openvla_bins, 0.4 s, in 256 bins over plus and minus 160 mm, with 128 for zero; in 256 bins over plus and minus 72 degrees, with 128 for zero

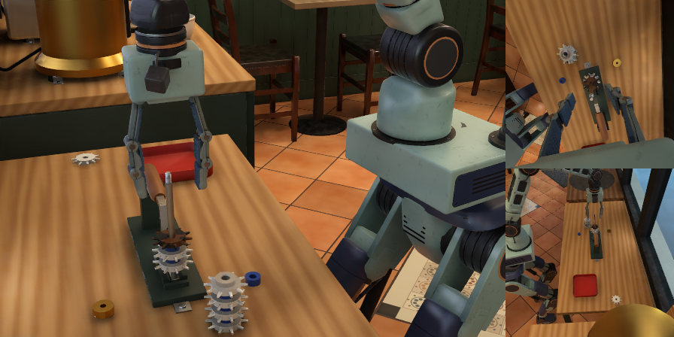R -113 12 946, 1 91 42, -95 14 -27, 70. Base. Camera 592, 0 -91 -42

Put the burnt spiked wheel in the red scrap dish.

125 178 151 128 128 128 129 128 128 128
